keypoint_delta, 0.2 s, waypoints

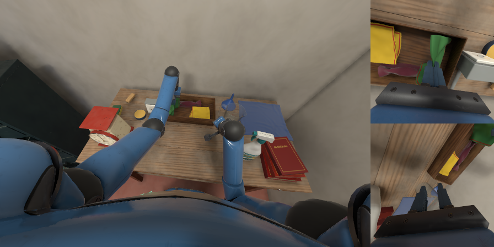R 176 558 362, 2 79 61, -64 -46 62, 28. L -81 623 590, -4 100 1, -99 -5 12, 4. Base. Camera 747, 0 83 56, 100 0 0

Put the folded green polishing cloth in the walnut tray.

R500500500 L515505498490498501499500500
